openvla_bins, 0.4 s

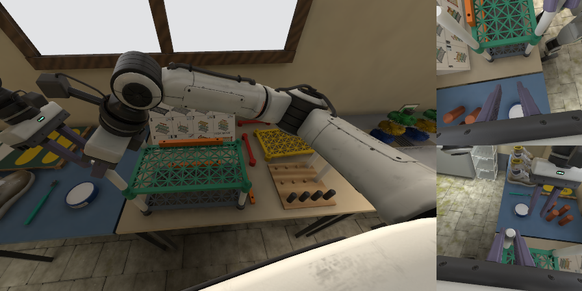R -277 52 345, -64 55 53, -7 -73 68, 20. L -411 40 463, 26 65 71, 6 73 -68, 38. Base. Head -15 47. Camera 584, 0 -68 -73

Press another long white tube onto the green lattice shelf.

128 131 130 128 128 128 0 128 128 128 128 128 128 75 128 128 128 128 128
